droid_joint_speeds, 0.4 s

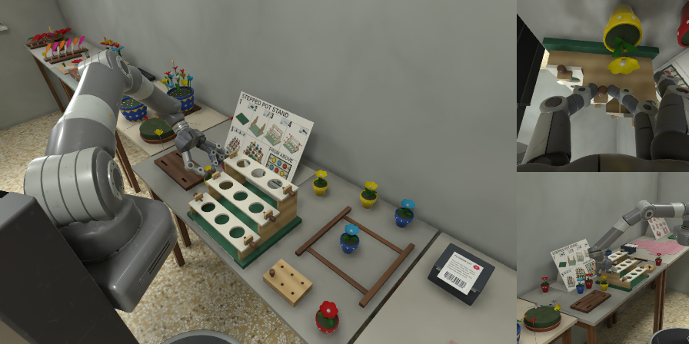R joints -32 78 -18 60 -38 95 26, 602 93 131, -32 -63 -71, 89 -46 0, 15, tips 0 -20 175, 30 95 176, 0 17 178, -30 95 176. Torso joints 927. Base. Camera -200 -419 856, 72 28 -63, 31 -95 -6

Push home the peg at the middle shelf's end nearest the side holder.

[0.00, 0.00, 0.00, 0.00, 0.00, 0.00, 0.00, 0.61, 0.000, -0.063, 0.003, 0.000, 0.061, -0.036, 0.000, 0.064, 0.001, 0.000, 0.054, -0.032, 0.000, 0.000, 0.000, 0.000]
